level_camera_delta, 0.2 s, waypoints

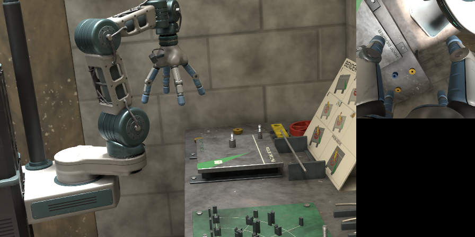R -47 372 1613, 0 100 0, -27 0 96, 160, tips 0 -93 158, 93 0 158, 0 93 158, -93 0 158. Base. Camera 572, -2 27 96, 100 9 0

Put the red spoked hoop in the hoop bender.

R500500500 B513500509
